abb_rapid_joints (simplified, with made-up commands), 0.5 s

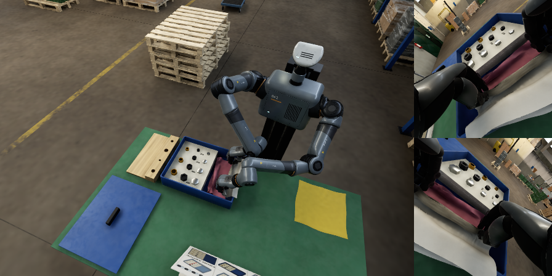R joints 109 40 -120 110 -90 82 -16, 415 -137 914, 0 -1 -100, 18 -98 1, 0, tips 17 41 121, 24 57 123, 6 57 123, -13 55 121. L joints 52 14 -45 79 63 -70 -26, 584 -106 914, 0 0 -100, -17 99 0, 0, tips 17 -40 122, 24 -57 124, 6 -55 124, -13 -52 121. Torso joints 682. Base. Camera 1148 80 1985, -58 -31 -76, -51 86 3
T_ROB_R: MoveAbsJ [108.6,40.0,-120.5,109.5,-89.8,81.7,-16.5], v10, fine, tool0;
T_ROB_R: g_MoveTo 0.0;
T_ROB_R: Set_thumb [16.7,41.3,121.1];
T_ROB_R: Set_index [24.4,56.9,123.4];
T_ROB_R: Set_middle [5.6,57.3,123.5];
T_ROB_R: Set_ring [-13.2,54.5,120.8];
T_ROB_L: MoveAbsJ [51.5,14.3,-44.9,79.4,62.7,-69.5,-25.7], v10, fine, tool0;
T_ROB_L: g_MoveTo 0.0;
T_ROB_L: Set_thumb [17.4,-40.3,121.7];
T_ROB_L: Set_index [24.4,-56.7,123.6];
T_ROB_L: Set_middle [5.6,-55.4,123.9];
T_ROB_L: Set_ring [-13.0,-52.2,121.0];
Set_torso [682.4];
Set_base [0.0,0.0,0.0];

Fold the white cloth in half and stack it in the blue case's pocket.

T_ROB_R: MoveAbsJ [106.6,41.0,-122.7,109.2,-92.7,79.5,-16.6], v60, fine, tool0;
T_ROB_R: Set_thumb [17.4,42.6,120.6];
T_ROB_R: Set_index [24.7,56.2,123.2];
T_ROB_R: Set_middle [5.6,57.8,123.8];
T_ROB_R: Set_ring [-13.5,55.2,120.8];
T_ROB_L: MoveAbsJ [53.0,11.2,-47.2,73.7,62.7,-66.0,-26.8], v60, fine, tool0;
T_ROB_L: g_MoveTo 0.5;
T_ROB_L: Set_thumb [17.5,-44.1,120.6];
T_ROB_L: Set_index [24.4,-54.1,122.7];
T_ROB_L: Set_middle [5.6,-54.6,123.5];
T_ROB_L: Set_ring [-13.1,-52.2,121.0];
